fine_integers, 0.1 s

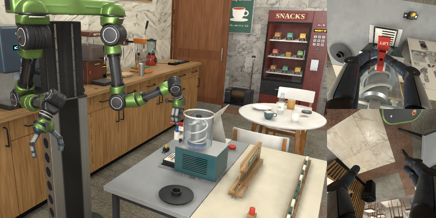R 268 -284 1032, 18 0 -98, 3 100 1, 100, tips 0 -59 145, 12 58 147, -12 58 146. L 359 462 1030, 2 -7 -100, -31 95 -8, 10, tips 0 14 144, 12 -13 147, -12 -14 146. Base. Camera 1527 -826 1623, -68 68 -29, 70 71 3
26833,-28361,103178,459,29622,53,9981,0,-5903,14546,1152,5805,14672,-1151,5770,14643,35911,46160,103025,-4874,30899,-1199,1007,0,1368,14441,1152,-1310,14678,-1151,-1390,14645,0,0,0

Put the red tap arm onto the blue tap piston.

26818,-28395,103173,459,29614,47,9997,0,-5929,14542,1152,5765,14650,-1151,5802,14637,35930,46110,102258,-4874,30897,-1197,0,0,-439,13636,1152,484,13877,-1152,400,13851,-9,4,4
